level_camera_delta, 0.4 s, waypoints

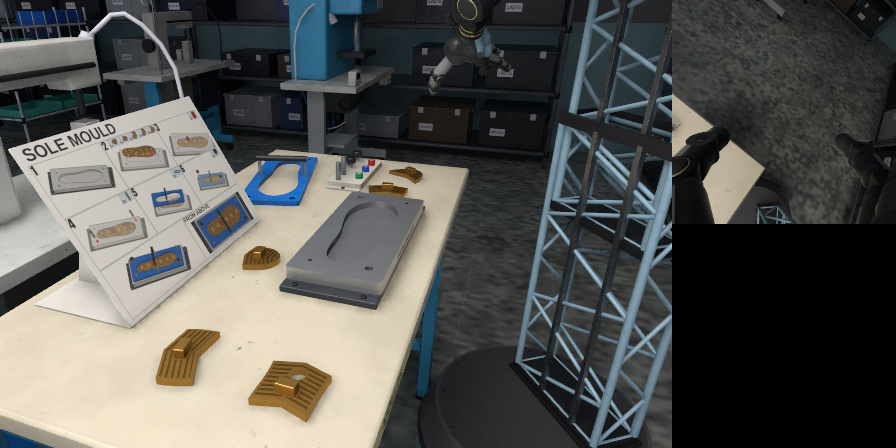R 338 205 1403, 8 73 68, 92 -31 23, 124, tips 0 -76 176, 30 125 157, 0 71 178, -30 125 157. Camera 454, 0 42 91, 100 0 0

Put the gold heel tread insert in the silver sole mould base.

R422508408470476516472t500511500i500500500m500482500r500500500
